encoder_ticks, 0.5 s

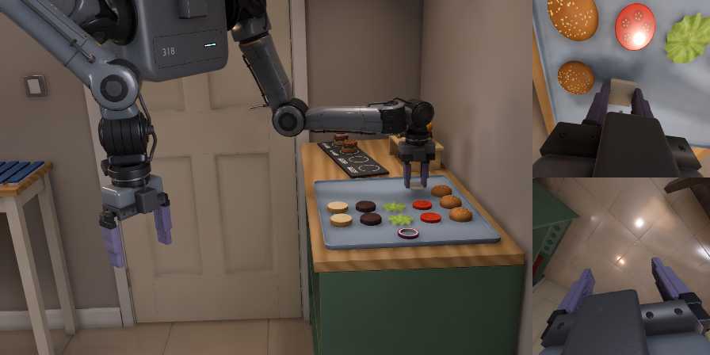R joints -46 123 10 122 -44 0 138, 353 -402 1045, 0 0 -100, 0 -100 0, 94. L joints 12 9 24 81 29 -96 -105, 441 498 904, 0 0 -100, -77 -63 0, 37. Torso joints 584. Base. Camera 1095 -907 1460, -62 71 -33, 76 64 -6
1524,3448,2159,3431,1547,2050,3621,94,2188,2150,2324,2965,2378,952,852,37,584,0,0,2048

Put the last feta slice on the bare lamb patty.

1524,3448,2159,3432,1547,2049,3621,94,2175,2157,2333,2991,2374,933,848,36,584,0,0,2048
